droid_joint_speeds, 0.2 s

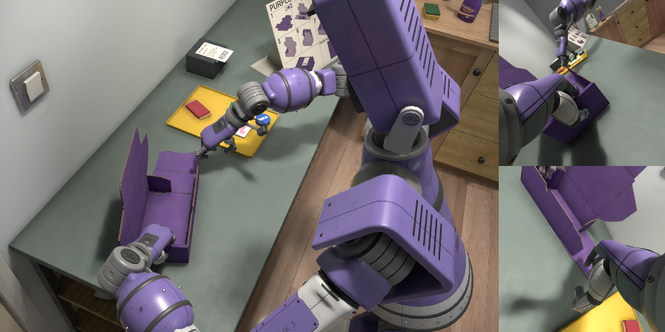R joints 51 56 -48 114 49 -60 5, 458 -199 48, 4 -14 -99, 76 65 -6, 30, tips 16 16 107, 16 78 108, 6 44 74, -10 40 66. L joints 54 45 -43 88 100 -68 -71, 455 141 44, 3 -22 -98, -2 97 -22, 2, tips 19 -43 121, 23 -63 126, 5 -59 124, -10 -43 55. Torso joints 486. Base. Camera 154 612 994, 16 -64 -75, -94 -33 8

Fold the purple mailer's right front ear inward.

[-0.05, -0.25, -0.03, 0.24, -0.84, -0.64, 0.93, 0.69, 0.000, 0.000, 0.000, 0.000, 0.000, 0.000, 0.000, 0.000, 0.000, 0.000, 0.000, 0.000, 0.00, 0.00, 0.00, 0.00, 0.00, 0.00, 0.00, 1.00, 0.000, 0.000, 0.000, 0.000, 0.000, 0.000, 0.000, 0.000, 0.000, 0.000, 0.000, 0.000, 0.000, 0.000, 0.000, 0.00]
